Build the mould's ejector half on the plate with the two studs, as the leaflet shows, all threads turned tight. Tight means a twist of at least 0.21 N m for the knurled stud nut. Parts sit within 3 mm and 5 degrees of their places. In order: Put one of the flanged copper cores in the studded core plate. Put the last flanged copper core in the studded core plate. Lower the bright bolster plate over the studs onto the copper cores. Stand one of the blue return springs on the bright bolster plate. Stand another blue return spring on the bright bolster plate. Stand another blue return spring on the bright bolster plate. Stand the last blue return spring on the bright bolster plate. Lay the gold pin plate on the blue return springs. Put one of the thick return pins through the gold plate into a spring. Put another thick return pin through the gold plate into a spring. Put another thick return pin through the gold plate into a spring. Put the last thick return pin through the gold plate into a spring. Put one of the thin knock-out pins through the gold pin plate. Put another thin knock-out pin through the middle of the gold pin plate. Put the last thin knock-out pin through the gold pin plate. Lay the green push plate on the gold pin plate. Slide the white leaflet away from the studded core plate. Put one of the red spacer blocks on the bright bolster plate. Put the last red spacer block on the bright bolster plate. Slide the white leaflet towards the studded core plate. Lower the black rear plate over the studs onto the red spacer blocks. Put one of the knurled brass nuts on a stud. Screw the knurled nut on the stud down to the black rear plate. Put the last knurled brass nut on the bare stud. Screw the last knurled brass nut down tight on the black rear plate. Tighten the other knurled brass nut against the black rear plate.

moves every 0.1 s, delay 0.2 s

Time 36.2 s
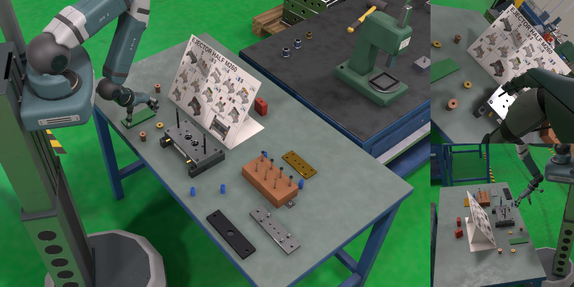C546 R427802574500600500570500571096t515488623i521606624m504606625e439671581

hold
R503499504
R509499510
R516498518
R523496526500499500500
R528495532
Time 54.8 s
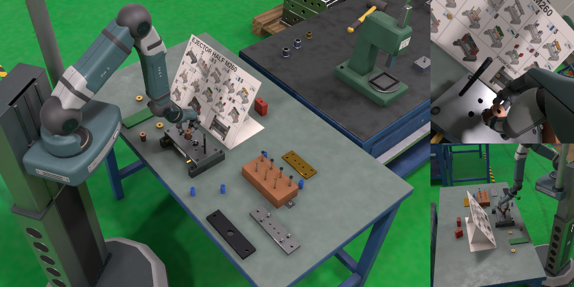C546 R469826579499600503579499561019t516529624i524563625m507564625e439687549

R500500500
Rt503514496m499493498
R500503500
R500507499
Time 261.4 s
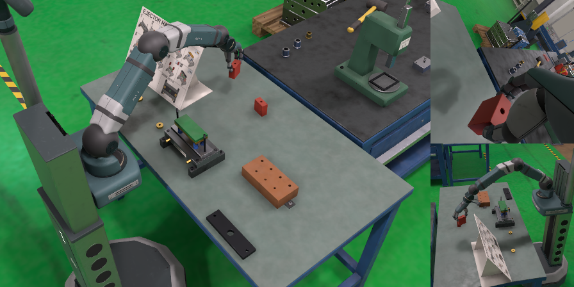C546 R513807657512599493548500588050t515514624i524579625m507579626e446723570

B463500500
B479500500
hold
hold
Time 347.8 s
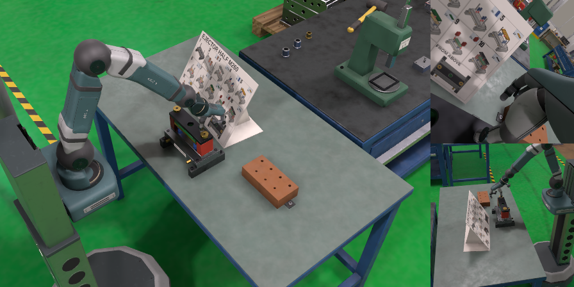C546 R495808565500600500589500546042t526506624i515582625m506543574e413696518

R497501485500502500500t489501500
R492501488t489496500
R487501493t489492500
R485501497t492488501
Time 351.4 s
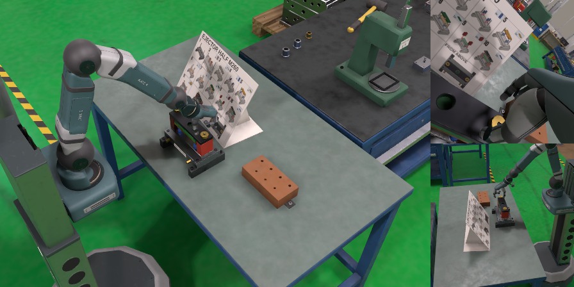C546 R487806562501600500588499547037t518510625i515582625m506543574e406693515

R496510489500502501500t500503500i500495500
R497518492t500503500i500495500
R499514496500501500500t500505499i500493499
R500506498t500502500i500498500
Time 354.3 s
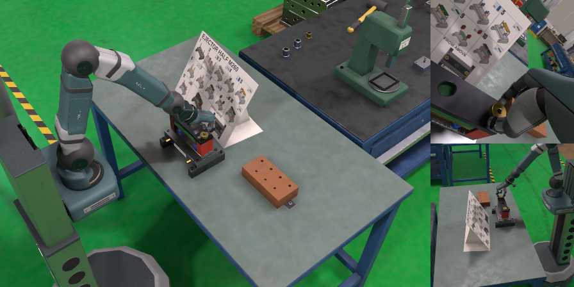C546 R485809558500600500590500544011t515529624i516566625m506543569e406693514

hold
Rm500500497
hold
hold
Rt501508498i501492498m500500502
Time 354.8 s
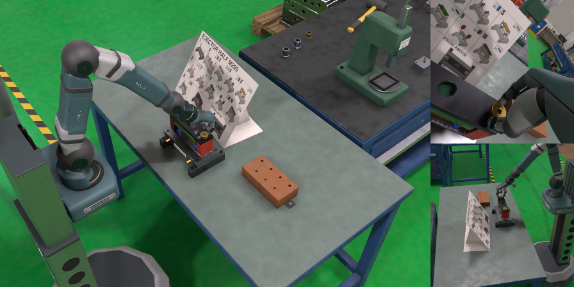C546 R485809558500600500590500544011t515529624i516566625m506543564e406693514

Rt500496500i500504500m500500503
Rt498495500i502505500m500500504
Rt492498500i507503500m500500503
Rt487503500i513498500m500500503
Rt485507500i514493500
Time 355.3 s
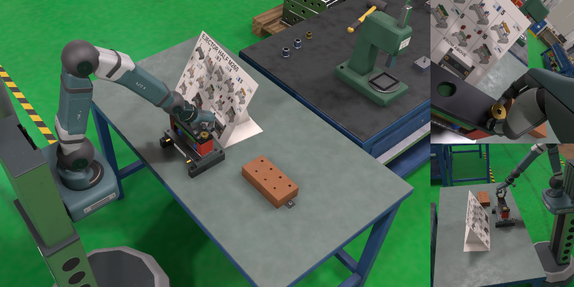C546 R485809558500600500590500544017t514525624i517570625m506543567e406693514

Rt490508500i509492500m500500502
Rt500510500i501490499
Rt509514499i494486497
Rt513516497i492485495m500500501
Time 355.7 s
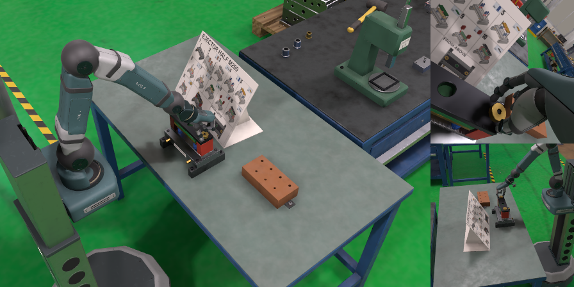C546 R485809558500600500590500544007t498531624i532563625m506543570e406693514

Rt514511499i493489496
Rt514510498
Ri493489495
Rt515512497i493489495
Rt516513496i492489495
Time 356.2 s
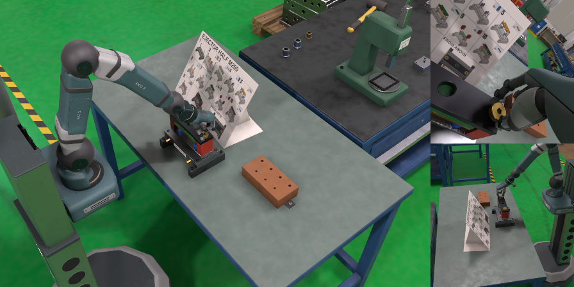C546 R485809558500600500590500544002t502534625i529559625m506543571e406693514

Rt517514495i493488495m500500501
Ri494487495
Rt516517495i495486495
hold
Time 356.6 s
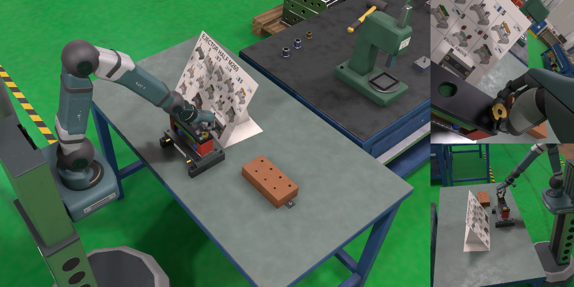C546 R485809558500600500590500544007t504531624i523563625m506543571e406693514

Rt511499500i496503500
Rt510496500i497506500
Rt507496500i498506500
Rt498498500i504503500
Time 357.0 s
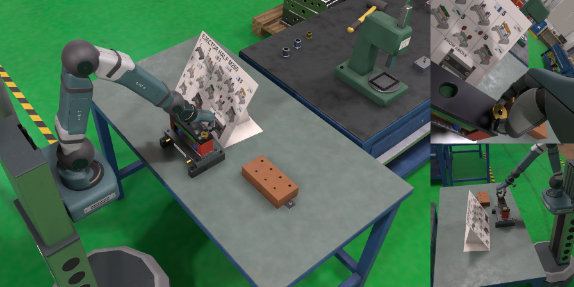C546 R485809558500600500589500545011t509528624i516565625m506543572e406693514

Rt489501500i511499500
Rt484506500i515495500
Rt486509499i514492499
Rt495510500i506491499
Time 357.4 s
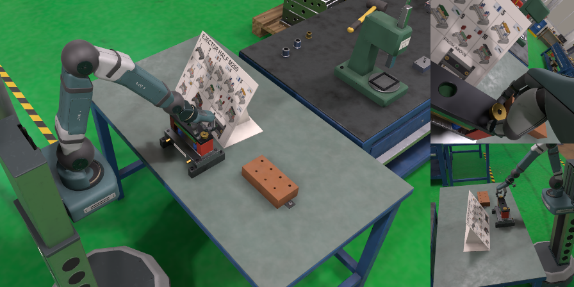C546 R485809558500600500590500544017t511524624i520570625m506543572e406693514

Rt505513499i497488497
Rt512516498i491485496
Rt515511499
hold
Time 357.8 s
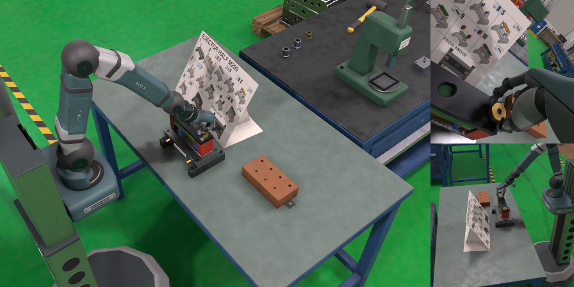C546 R485809558500600500590500544002t499534624i531559624m506543572e406693514

Rt515511498i494490496
Rt515512497i493489495
Rt515513496i492489495
Rt515515495
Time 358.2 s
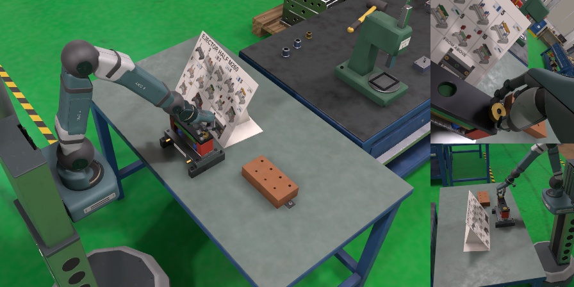C546 R485809558500600500590500544004t503533625i528559625m506543572e406693514

Rt515516494i494487494
Rt515517494i495486494
Ri496486495
Rt509500500i496502500
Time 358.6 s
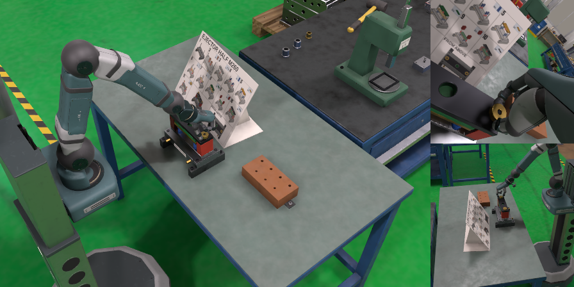C546 R485809558500600500590500544009t506529624i521563625m506543572e406693514

Rt508498500i497505500
Rt508497500i498506500
Rt501498500i501504500
Rt492500500i509501500
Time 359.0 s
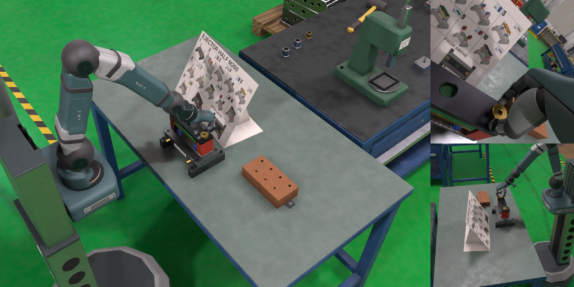C546 R485809558500600500589500545014t513526624i515567625m506543572e406693514

Rt485504500i514496500
Rt484508500i515492500
Rt491509500i509491500
Rt501511499i500489498
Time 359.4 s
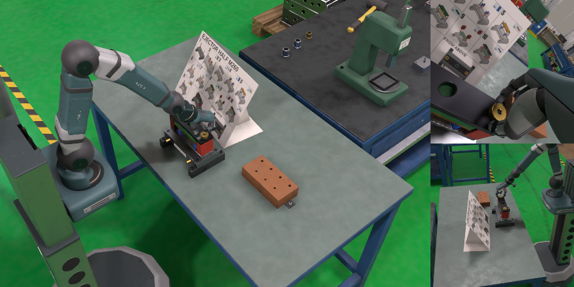C546 R485809558500600500590500544016t508525624i524570625m506543572e406693514

Rt510515498i493486496
Rt513516497i491485495
Rt515511499i493489497
Rt515511498
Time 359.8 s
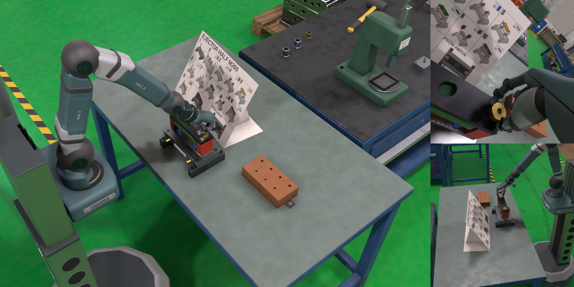C546 R485809557500600500590500544002t500534624i530559624m506543572e406693514

Rt516511497i494490495
Rt516513496i493489494
Rt515514495i493489494
Rt515515495i493489495
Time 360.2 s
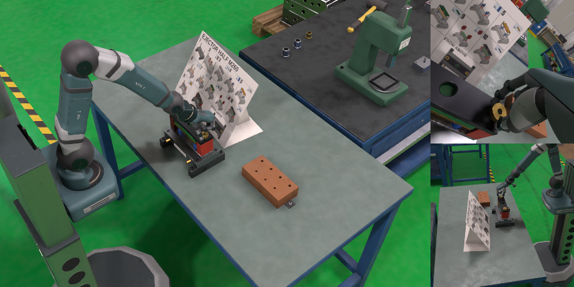C546 R485809558500600500590500544005t503532625i528559625m506543572e406693514

Rt515516495i494488495
Rt514517495i494487496
hold
Rt508499500i495505500
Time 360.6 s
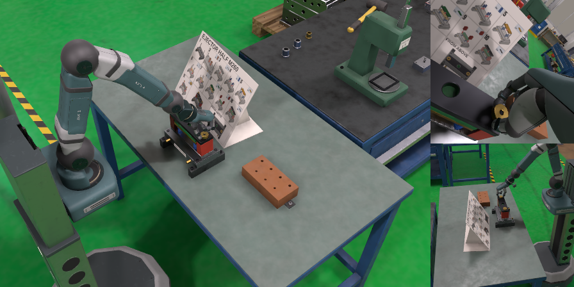C546 R485809559500600500589500545008t508529624i521562624m506543572e406693514

Rt507496500i497507500
Rt504496500i498507500
Rt495498500i505503500
Rt487502500i512499500
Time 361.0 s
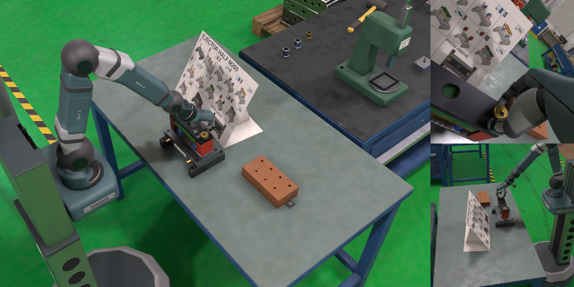C546 R485809558500600500589500545014t516526625i515567625m506543572e406693514

Rt484507500i516494500
Rt488509500i512492500
Rt497510499i504490499
Rt507513498i495487497
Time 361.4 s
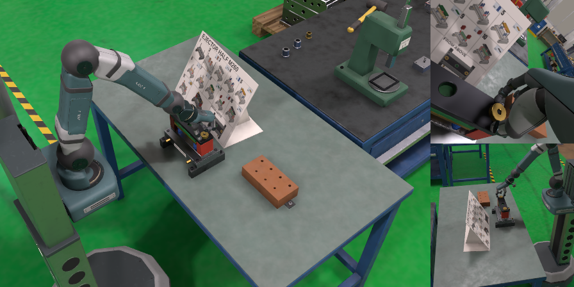C546 R485809558500600500590500544014t504527625i527568625m506543572e406693514

Rt512516497i491484495
Rt514510499i493489496
Rt514510499
Rt514511498i493490496
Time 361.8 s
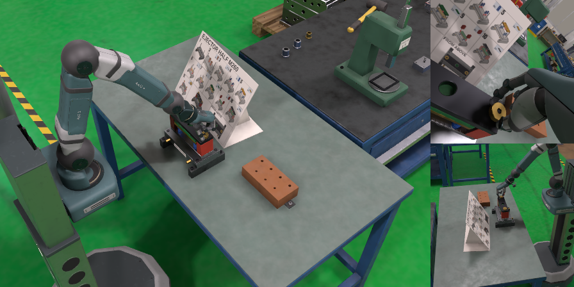C546 R485809558500600500590500544001t501535624i530558624m506543572e406693514

Rt515512497i492490495
Rt516512496
Rt518513496i493489495
Rt519514496i494489495
Rt520515496
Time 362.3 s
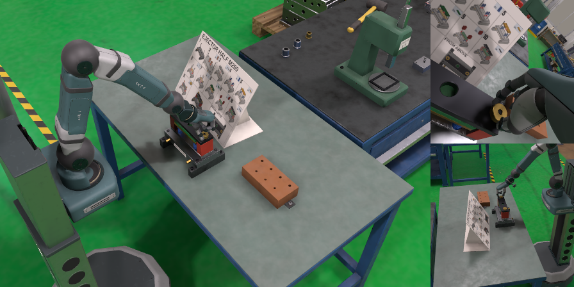C546 R485809558500600500589500545004t500533623i525560624m506543572e406693514

Rt521516496i497488496
Rt517514497i498489496
Rt517506499i497497498
Rt518496501i496506500
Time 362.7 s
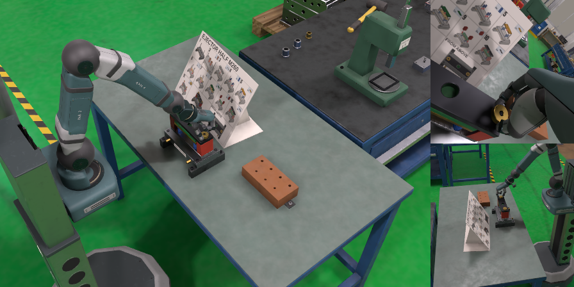C546 R485809559500600500589500545007t500531622i519562624m506543572e406693515

Rt517495502i496508501
hold
Rt502498500i500503500
Rt499499500
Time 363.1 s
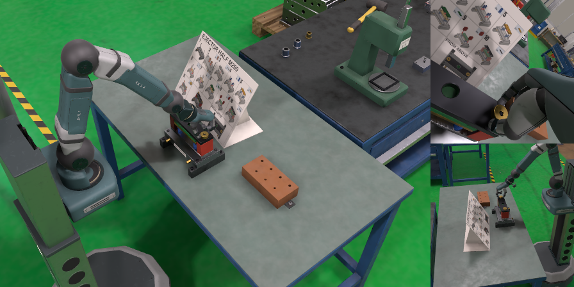C546 R485809558500600500589500545015t515526624i515568625m506543572e406693514

hold
Rt499500500i500499500
Rt500499500m500500502
Rt500499500
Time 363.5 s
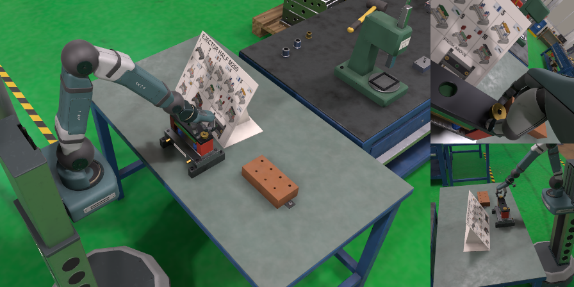C546 R485809558500600500590500544018t516524624i515571625m506543572e406693514

R500499500t500498500i500501500
R500489500
R500478501
R497473504500499500500
R495474509500497500500t500499500i500501500
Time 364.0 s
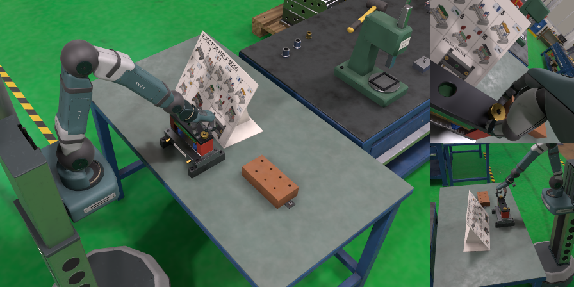C546 R485807558500600500590500544019t516523624i515571625m506543574e405693514

R491483518500495500500
R486493526500492500500
R479501534500490500500
R474504539500488500500
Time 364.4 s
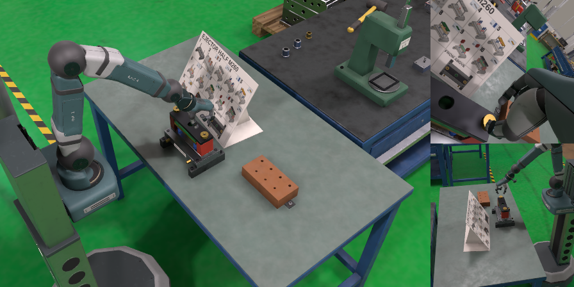C546 R483797561500600500588500548021t515522624i515572625m506543574e398691511

R469505542500487500500
R467505542500487501500
R466505539500488501500
R467505535501489500500
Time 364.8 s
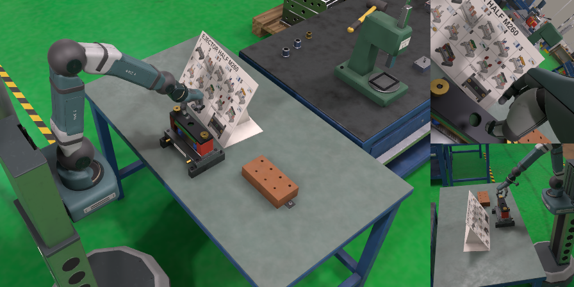C546 R474798576501600500579500561021t515522624i515572625m506543574e398692513

R472510528501491500500
R478516520500493500500
R487521512500496501500
R494520506
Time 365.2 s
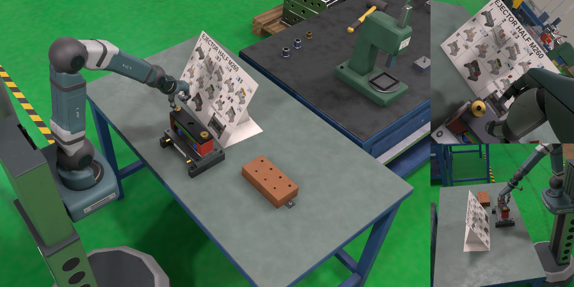C546 R462801589501600500568500573021t515522624i515572625m506543574e398692516

R497513502
R499505501
hold
R500500500
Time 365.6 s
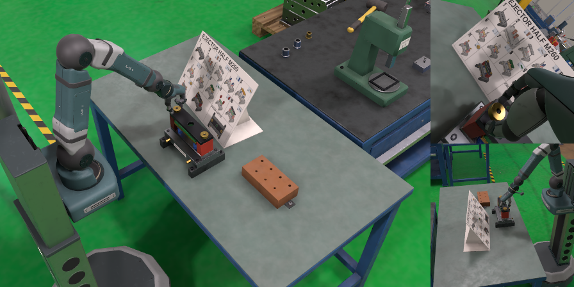C546 R458808592500600500566500575021t515522624i515572625m506543574e401693521

Rt500504500i500497500
hold
Rt500504500
R500500500t500503500i500497500
Rt500503500
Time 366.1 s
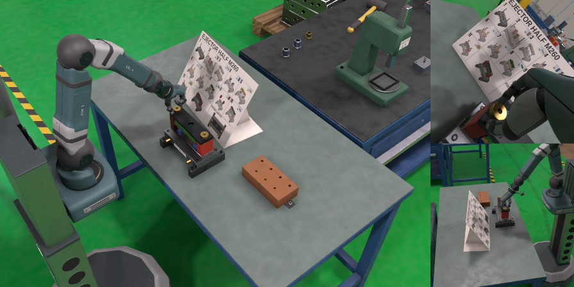C546 R458809592500600500566500575017t516524624i516570625m506543574e401693521

Rt500503500i500497500
Rt499503500i499502500
Rt500499500i500501500
Rt500504499i501494499m500500499
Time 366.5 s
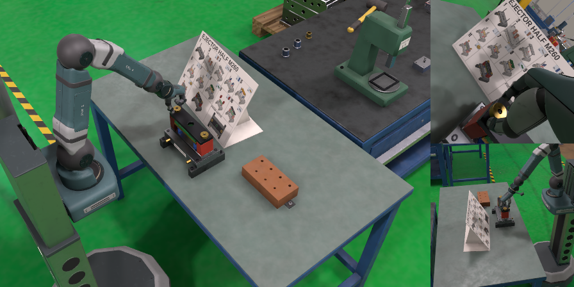C546 R458809592500600500566500575013t516528624i516569625m506543574e401693521

Rt501510497i502488497m500500497
Rt501515496i502485496
Rm500500497
Rm500500497
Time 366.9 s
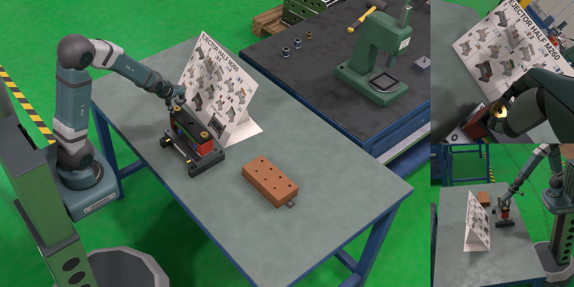C546 R458809592500600500566500575011t516529624i516568625m506543573e401693521

Rm500500497
Rm500500497
Rm500500497
hold
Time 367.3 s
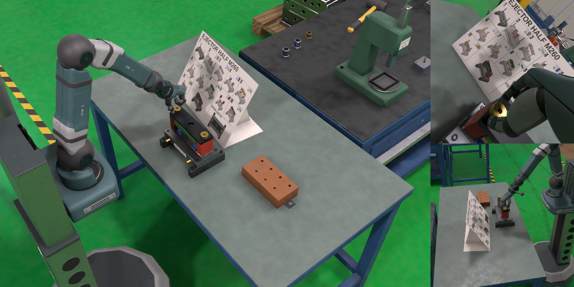C546 R458809592500600500566500575011t516530624i516567625m507543569e401693522

Rm500500497
hold
hold
Rm500501498
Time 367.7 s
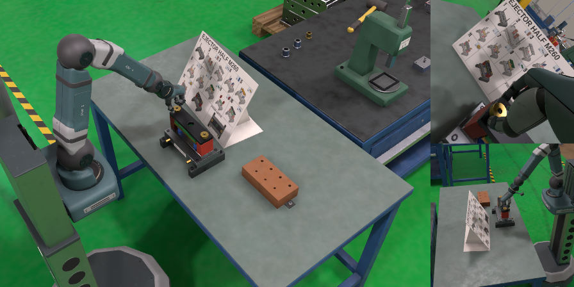C546 R458809592500600500566500575011t516530624i516567625m507543565e401693521

hold
hold
hold
hold
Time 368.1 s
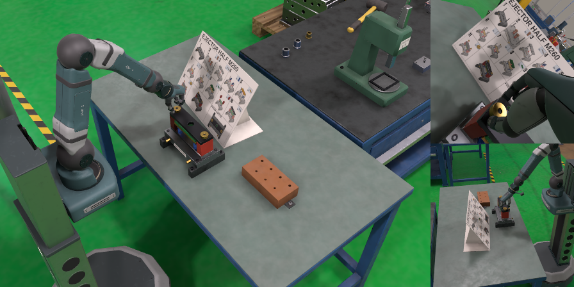C546 R458809592500600500566500575011t516530624i516567625m507544563e401693521

hold
Rt501510497i501491497m500500501
Rt500497500i500503500m500500502
Rt498495500i501505500m500500503
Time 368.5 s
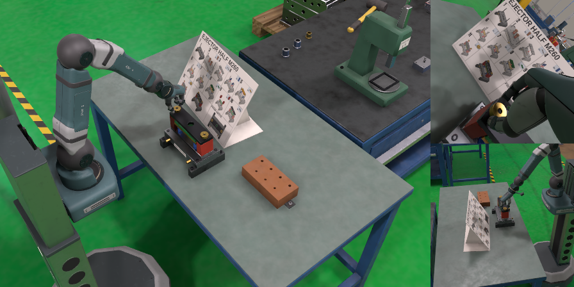C546 R458809592500600500566500575011t516530624i516567625m507544563e401693521

Rt493497500i506503500
Rt487502500i512498500m500500502
Rt485506500i514494500m500500502
Rt490508500i511492500
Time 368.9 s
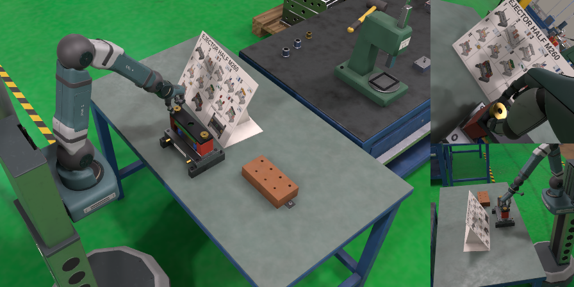C546 R458809592500600500566500575017t513526624i518571625m507544565e401693521

Rt499510500i503491499m500500502
Rt508514499i495487497
Rt512516497i491484495
Rt514511499i493489497
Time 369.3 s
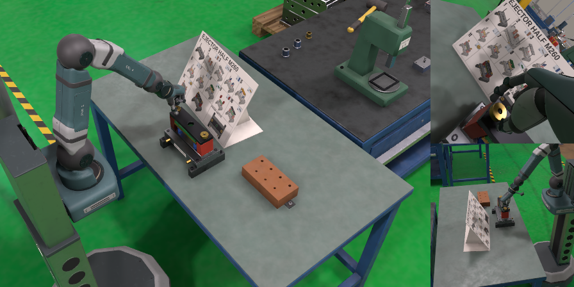C546 R458809592500600500566500575005t499534624i532563625m506544567e401693521

Rt514510498
Ri493490496m500500501
Rt514513496i493489495
Rt515514495i493489494
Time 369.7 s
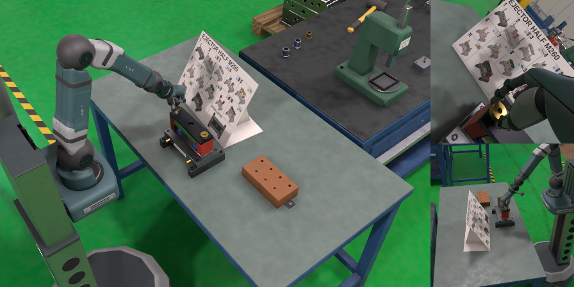C546 R458809592500600500566500575003t503534625i529561625m506544568e401693521

Rt515515494i494488494
Rt515516494i494487495
Rt513517494i495485495
Rt511518494
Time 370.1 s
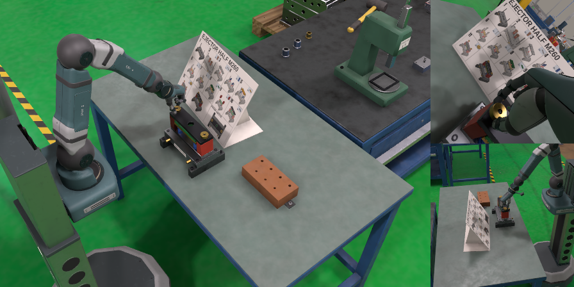C546 R458809592500600500566500575009t508531624i523565624m506544569e401693522

Rt505500500i497501500
Rt504497499i498504500
Rt503496500i499505500
Rt497497500i504503500
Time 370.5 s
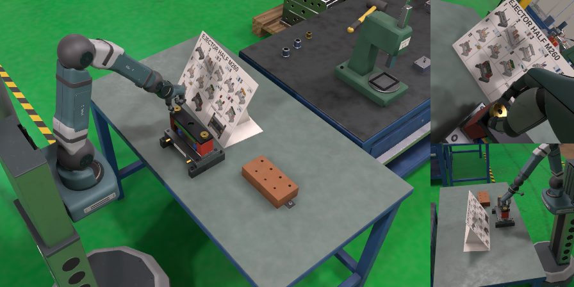C546 R458809593500600500566500575012t515529624i516567625m506544569e401693522

Rt489500500i511500500
Rt483505500i515495500
Rt485508500i514492500
Rt493510499i506491499
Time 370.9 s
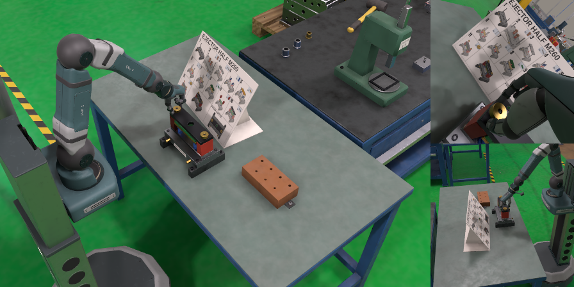C546 R458809592500600500566500575017t513525624i520572625m507544569e401693521

Rt504513499i497488498
Rt511515498i491485496
Rt515511499
hold
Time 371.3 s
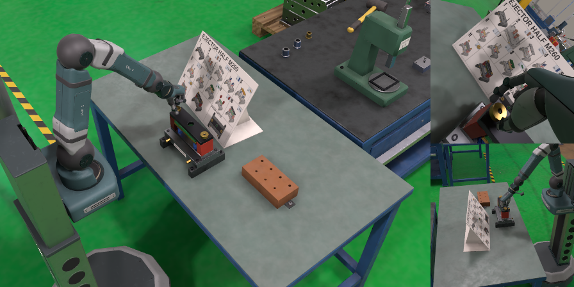C546 R458809592500600500566500575003t500535624i531561624m507544569e401693521

Rt514511498i494489496
Rt515512496
Rt515513496i493489495
Rt516514495i493488494
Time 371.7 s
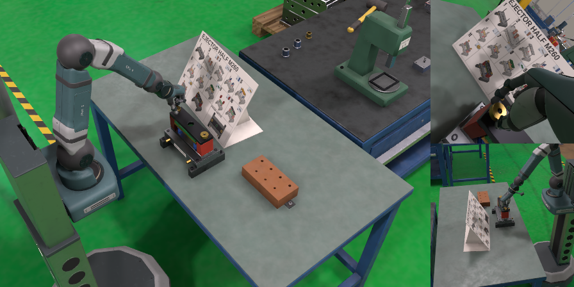C546 R458809592500600500566500575004t502534624i528561625m507544569e401693521

Rt516515495i493488495
Rt516516495i494487495
Rt516517494
Rt511500500i495502500
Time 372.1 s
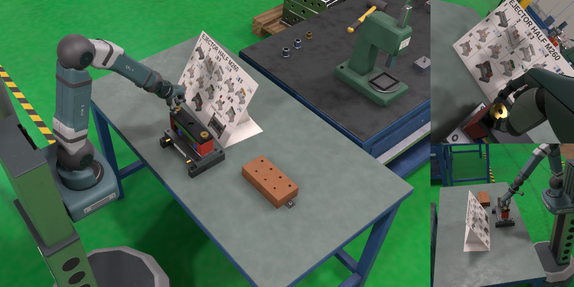C546 R458809593500600500566500575008t505531624i522564625m507544569e401693522

Rt509498500i496504500
Rt507496500i497506500
Rt501497500i501504500
Rt492499500i508501500
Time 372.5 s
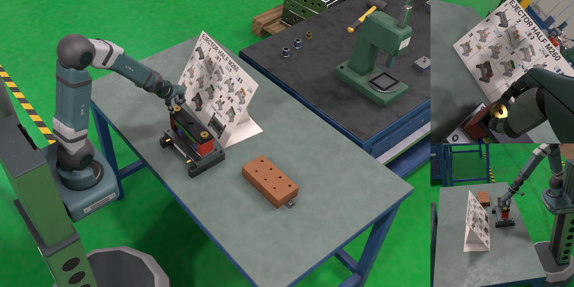C546 R458809593500600500565500576014t514528624i515568625m507544569e401693522

Rt485503500i514496500
Rt484508500i516493500
Rt490509500i510492500
Rt500511499i501490498
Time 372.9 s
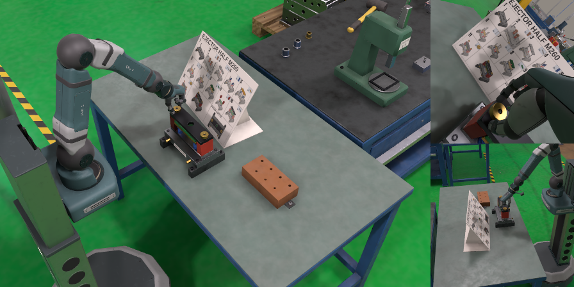C546 R458809592500600500566500575017t509526624i523571625m507544569e401693521

Rt509515498i493486496
Rt513517497i491485495
Rt515511499i494490497
Rt515511498i494490497
